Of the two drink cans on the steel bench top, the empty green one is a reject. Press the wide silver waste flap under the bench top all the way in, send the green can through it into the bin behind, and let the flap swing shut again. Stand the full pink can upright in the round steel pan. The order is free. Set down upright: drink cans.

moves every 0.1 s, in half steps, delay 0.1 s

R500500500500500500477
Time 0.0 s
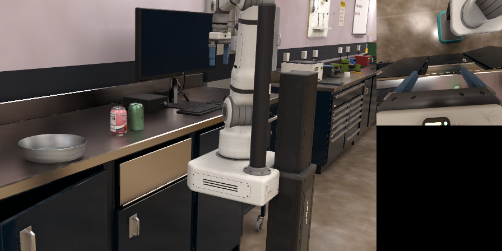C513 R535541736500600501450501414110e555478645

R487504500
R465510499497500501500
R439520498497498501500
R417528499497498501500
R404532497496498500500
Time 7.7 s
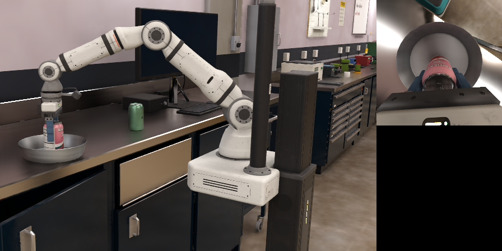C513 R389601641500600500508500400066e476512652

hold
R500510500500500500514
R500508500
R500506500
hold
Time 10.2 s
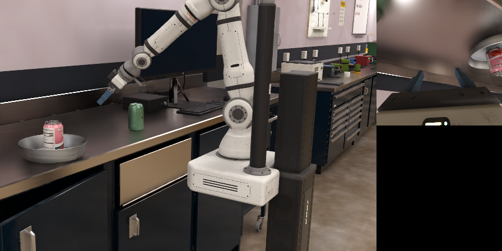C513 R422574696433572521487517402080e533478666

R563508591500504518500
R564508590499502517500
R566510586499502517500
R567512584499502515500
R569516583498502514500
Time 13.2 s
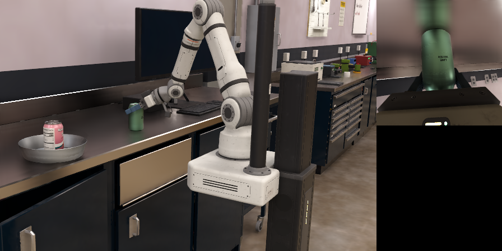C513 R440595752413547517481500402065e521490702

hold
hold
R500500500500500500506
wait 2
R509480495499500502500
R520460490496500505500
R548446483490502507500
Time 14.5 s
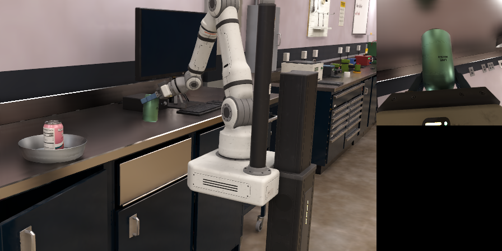C513 R457584747411544513479487403064e536482691

R605522494476512500500
R602538499476512500500
R592556506476514500500
R581572511475516502500
R564588514475518502500
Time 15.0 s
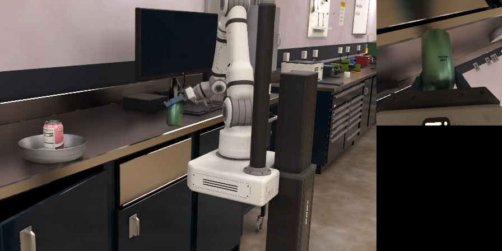C513 R484589746412546513470468410064e546482694

R550596517477518502500
R538602518480520504500
R530606516482522505500
R524608511482526505500
R516608508483528503500
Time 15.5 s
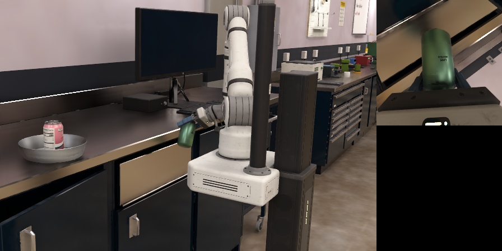C513 R498612750413547517458450424064e550497722

R512608508486530502500
R507608508487530500500
R502606510490530498500
R498598508493530497500
R498578508495524497500
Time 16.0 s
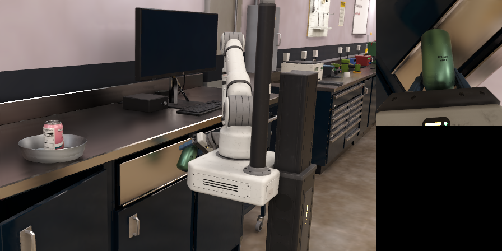C513 R501643753419548534441439447064e548523746

R499556506496518498500
R501528503
R500510500501504498500
hold
hold
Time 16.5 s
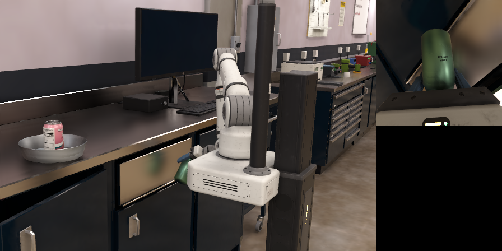C513 R501656754425550543434439457064e543537753

hold
hold
R485500508501500503500
R469502519504500506500
R458504524505500509500
R456504523506500511500
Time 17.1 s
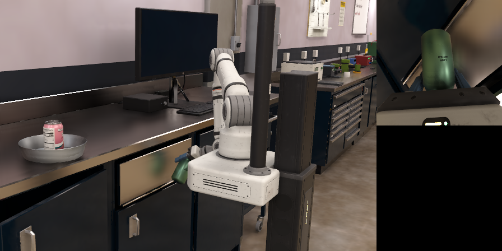C513 R498656756424548544435438456064e539538753

R455504525508500515500
R455502525513500519500
R454502527514500522500
R453502529514500522500
R447502533514500522500
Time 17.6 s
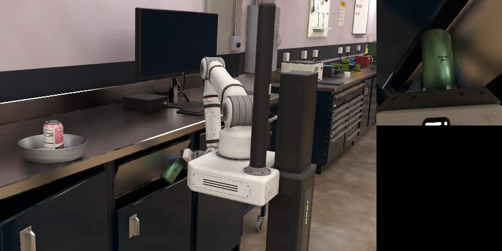C513 R485657763418530548446433449064e530548754

R441504536514502522500
R435506540512502521500
R432506541510500520500
R437498539511500519500
R447490533511502519500
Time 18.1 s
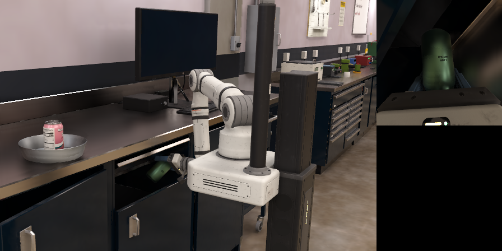C513 R470659771414509549459430442064e518561754

R462482524508502515500
R474480517507502512500
R487484509505500509500
hold
hold
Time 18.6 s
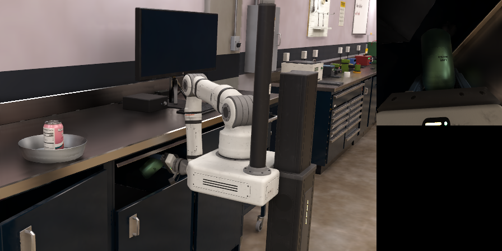C513 R463656776413496550467430437064e512566752

hold
R496494503
R496490505
R493488506
R493486506
R492484507
R500500500
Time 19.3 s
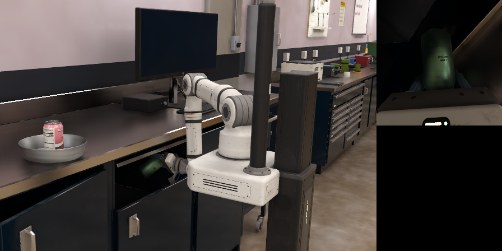C513 R463655776413497550467430437064e512565752

hold
hold
R499494502500500500500
R499496502
hold
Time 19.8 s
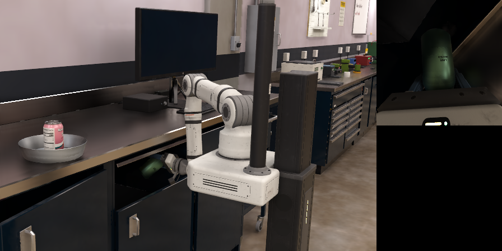C513 R463656776413497550467430437064e512566752

R499500502496502498500
R499510502493502492500
R499520502489502486500
R501526503489502481500
R502528501488502479500
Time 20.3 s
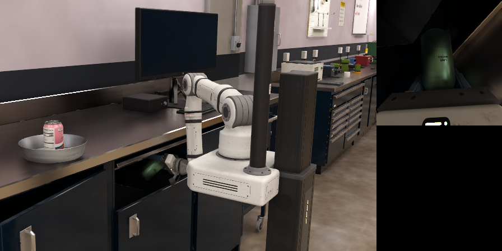C513 R463659775414503550463429440064e512565752

R502528501486500478500
R502526501485500480500
R502522501489502481500
R502516501491502487526
R500508500
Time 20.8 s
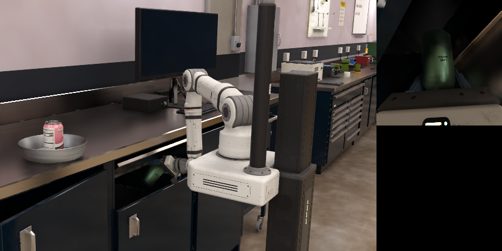C513 R464666775416523549450431448064e512560751

R499504502497500496500
hold
hold
hold
hold
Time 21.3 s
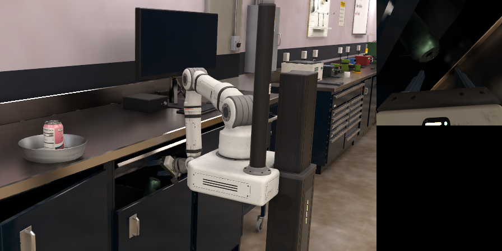C513 R464668776417528549447432450081e512559751

hold
hold
hold
hold
R520494485
